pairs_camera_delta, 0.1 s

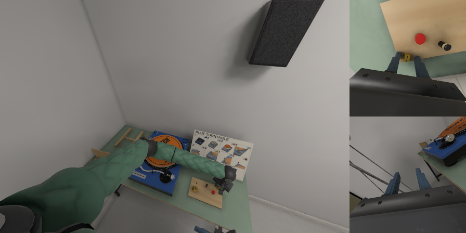R 93 519 507, -92 -24 31, 36 -18 92, 42. L 310 495 811, 0 78 63, -71 -44 55, 38. Base. Head 9 39. Camera 925, 0 -78 -63

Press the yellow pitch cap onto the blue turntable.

L: position x=+0 y=+0 z=-1 grip=-38 | head pan=-0.1 tilt=+0.0
